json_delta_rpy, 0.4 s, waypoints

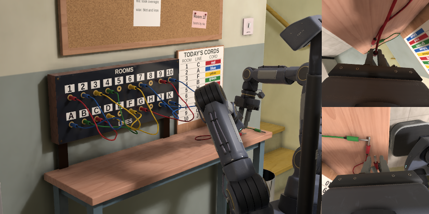R 468 -325 64, 0 26 -97, -100 4 1, 25. L 469 -282 57, 34 -78 -53, 82 -3 57, 12. Base. Camera -703 1314 630, 70 -67 -24, -69 -72 0

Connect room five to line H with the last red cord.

{"right": {"position": {"x": 1.0, "y": -10.2, "z": 14.7}, "rotation": {"roll": -0.2, "pitch": -0.2, "yaw": -2.7}}, "left": {"position": {"x": 0.0, "y": 0.1, "z": 0.0}, "rotation": {"roll": -0.1, "pitch": -0.1, "yaw": 0.0}, "grip": 0.00}, "base": {"forward": 0.1, "left": 0.0, "turn_left": 0.0}}
